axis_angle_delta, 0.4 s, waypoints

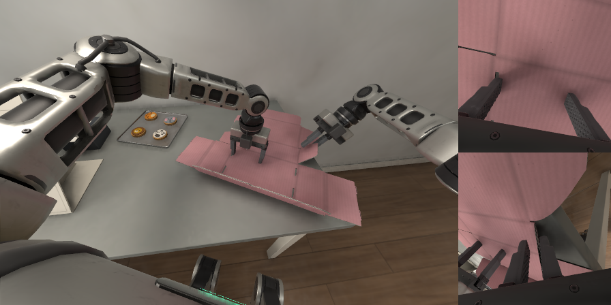R 556 -150 35, -26 54 -80, -11 -84 -53, 16. L 477 50 15, 0 0 -100, -15 -99 0, 90. Base. Head 15 48. Camera 115 21 418, 65 17 -74, 25 -97 0

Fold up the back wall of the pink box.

right position: 0.1 -0.3 -0.3; rotation: -0.74 0.26 -0.62 0.5; gripper: 0.0
left position: 0.0 0.0 -0.9; rotation: 0.11 0.81 -0.58 0.2; gripper: 9.0
base: 0.0 0.0 0.0
